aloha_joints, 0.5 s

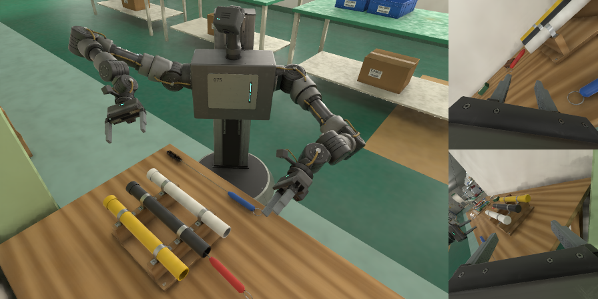R joints -4 114 13 143 -22 -32 -34, 509 -342 136, 93 24 -29, 15 -95 -29, 110. L joints 71 30 -46 86 -40 -20 -161, 764 115 91, 76 -61 -22, -49 -32 -81, 49. Torso joints 442. Camera 1232 7 689, -76 -3 -64, -4 100 0
[1.232, 0.519, -0.799, 1.509, -0.706, -0.343, -2.818, 0.44, -0.074, 1.997, 0.223, 2.493, -0.376, -0.562, -0.591, 1.00, 0.442]

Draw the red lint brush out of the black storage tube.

[1.481, 0.310, -1.373, 1.123, -0.237, -0.312, -3.025, 0.44, -0.073, 1.997, 0.223, 2.493, -0.376, -0.560, -0.592, 1.00, 0.442]
